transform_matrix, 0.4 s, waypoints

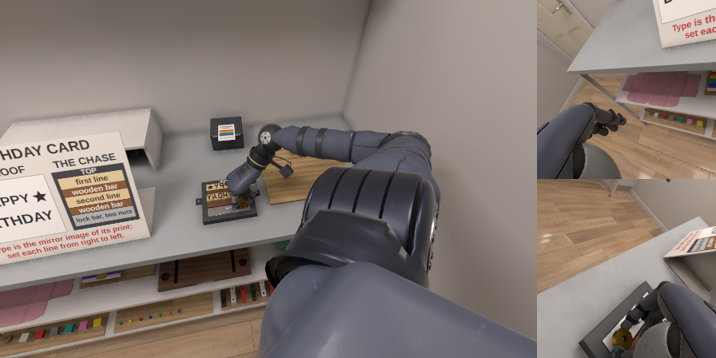R 376 -426 35, -1 0 -100, 49 87 0, 9, tips 14 30 124, 15 65 126, 6 44 65, -10 41 58, -21 40 52. L 611 228 99, 0 0 -100, -100 0 0, 96, tips 15 12 123, 21 -106 124, 4 -106 125, -13 -107 122, -28 -104 102. Base. Head -60 48. Camera 90 -68 654, 33 -58 -75, -87 -50 0
right matrix: -0.874 0.486 -0.008 0.376 0.486 0.874 0.003 -0.426 0.008 -0.001 -1.000 0.035; gripper: 0.009; thumb: 0.014 0.030 0.124; index: 0.015 0.065 0.126; middle: 0.006 0.044 0.065; ring: -0.010 0.041 0.058; little: -0.021 0.040 0.052
left matrix: 0.001 -1.000 -0.001 0.611 -1.000 -0.001 -0.001 0.228 0.001 0.001 -1.000 0.099; gripper: 0.096; thumb: 0.015 0.012 0.123; index: 0.021 -0.106 0.124; middle: 0.004 -0.106 0.125; ring: -0.013 -0.107 0.122; little: -0.028 -0.104 0.102
base: 0.000 0.000 0.000
head: -1.053 0.842

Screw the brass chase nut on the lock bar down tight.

right matrix: -0.292 0.957 -0.007 0.376 0.957 0.292 0.004 -0.427 0.006 -0.005 -1.000 0.036; gripper: 0.000; thumb: 0.016 0.037 0.122; index: 0.016 0.055 0.123; middle: 0.006 0.045 0.064; ring: -0.011 0.042 0.057; little: -0.021 0.041 0.052
left matrix: 0.001 -1.000 0.000 0.611 -1.000 -0.001 0.000 0.227 0.000 0.000 -1.000 0.099
head: -1.051 0.842
